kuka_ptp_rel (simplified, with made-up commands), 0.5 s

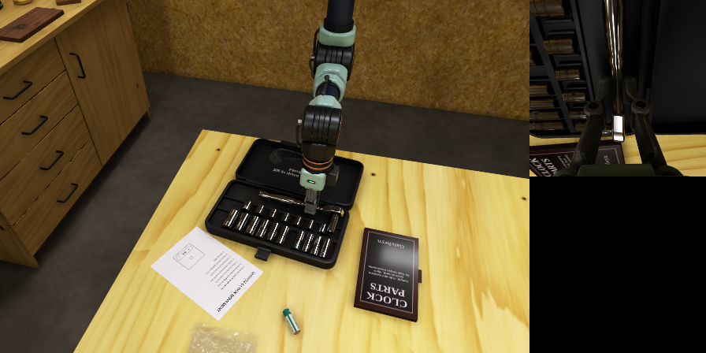R joints -2 -8 109 0 -101 -81, 292 8 946, 0 0 -100, -99 13 0, 10. Torso joints 472. Base. Camera 944 52 1657, -70 -17 -69, -23 97 0

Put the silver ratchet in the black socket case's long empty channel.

PTP_REL {A1 0.03, A2 -0.20, A3 -0.32, A4 0.06, A5 0.69, A6 -0.04}
GRIP(20.2)
